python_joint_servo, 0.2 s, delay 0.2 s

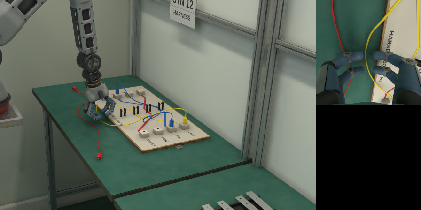R joints -4 42 131 -3 -6 2, 700 34 25, 21 2 -98, 97 9 21, 18, tips 18 -17 131, 18 17 131, -18 17 131, -18 -17 131. Torso joints 473. Base. Camera 54 -1577 817, 45 80 -39, 88 -48 4
arm.servo_j([-0.072, 0.740, 2.287, -0.052, -0.098, 0.028])
arm.gripper.move(0.018)
arm.move_thumb(0.018, -0.017, 0.131)
arm.move_index(0.018, 0.017, 0.131)
arm.move_middle(-0.018, 0.017, 0.131)
arm.move_ring(-0.018, -0.017, 0.131)
torso.move(0.473)
base.move(0.000, 0.000, 0.000)

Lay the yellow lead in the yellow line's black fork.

arm.servo_j([-0.085, 0.801, 2.257, -0.004, -0.104, 0.010])
arm.move_middle(-0.018, 0.018, 0.131)
